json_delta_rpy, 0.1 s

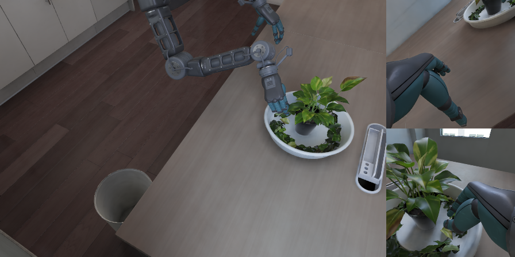R 671 -375 823, 53 6 -84, 25 -96 9, 2, tips 15 34 124, 16 59 126, 6 44 74, -10 41 66. L 459 -17 854, 0 -2 -100, -99 10 0, 96, tips 15 12 123, 21 -106 124, 4 -106 125, -13 -107 122. Base. Camera 743 -1125 1558, -34 55 -77, 87 49 -4

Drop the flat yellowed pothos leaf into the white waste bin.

{"right": {"position": {"x": 0.3, "y": 0.1, "z": -1.2}, "grip": 0.03}}
